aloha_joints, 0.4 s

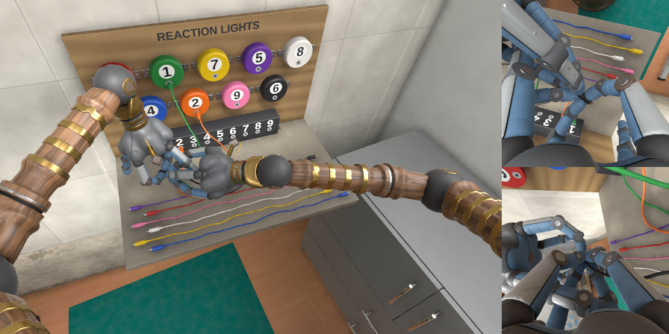R joints 34 56 -93 108 27 -32 -104, 713 182 173, 52 79 -34, -72 19 -67, 1, tips 0 -11 179, 11 0 180, 0 10 180, -10 1 180. L joints 43 72 -77 87 83 -99 9, 731 208 160, -11 -17 -98, -84 55 0, 7, tips 0 13 162, 122 0 175, -1 -13 162, -121 0 175. Torso joints 394. Base. Camera 169 184 821, 60 -24 -77, -33 -94 4
[0.748, 1.264, -1.344, 1.522, 1.453, -1.733, 0.161, 0.03, 0.000, 0.013, 0.162, 0.122, 0.000, 0.175, -0.001, -0.013, 0.162, -0.121, 0.000, 0.175, 0.589, 0.976, -1.626, 1.884, 0.464, -0.562, -1.811, 0.01, 0.000, -0.011, 0.179, 0.011, 0.000, 0.180, 0.000, 0.010, 0.180, -0.010, 0.001, 0.180, 0.394, 0.000, 0.000, 0.000]

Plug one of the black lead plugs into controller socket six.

[0.747, 1.265, -1.344, 1.523, 1.454, -1.733, 0.163, 0.05, 0.000, 0.015, 0.162, 0.123, 0.000, 0.175, -0.001, -0.015, 0.162, -0.121, 0.000, 0.176, 0.587, 0.976, -1.625, 1.883, 0.464, -0.563, -1.811, 0.00, 0.000, -0.002, 0.175, -0.004, 0.000, 0.172, 0.000, -0.003, 0.172, 0.005, 0.000, 0.172, 0.394, 0.000, 0.000, 0.000]
